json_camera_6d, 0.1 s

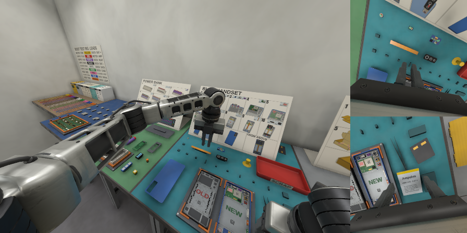R 242 289 266, 14 78 61, 82 25 -51, 76. L 136 116 512, 0 89 46, 93 17 -31, 13. Base. Camera 421, 0 -89 -46
{"right": {"position": [0.242, 0.289, 0.266], "rotation": [0.549, -0.573, 0.608, 0.825, 0.254, -0.506], "gripper": 0.076}, "left": {"position": [0.136, 0.116, 0.512], "rotation": [0.356, -0.430, 0.830, 0.935, 0.166, -0.315], "gripper": 0.013}, "base": [0.000, 0.000, 0.000]}

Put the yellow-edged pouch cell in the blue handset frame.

{"right": {"position": [0.242, 0.289, 0.267], "rotation": [0.542, -0.574, 0.614, 0.830, 0.249, -0.500], "gripper": 0.076}, "left": {"position": [0.136, 0.116, 0.512], "rotation": [0.356, -0.430, 0.830, 0.935, 0.166, -0.315], "gripper": 0.013}, "base": [0.000, 0.000, 0.000]}
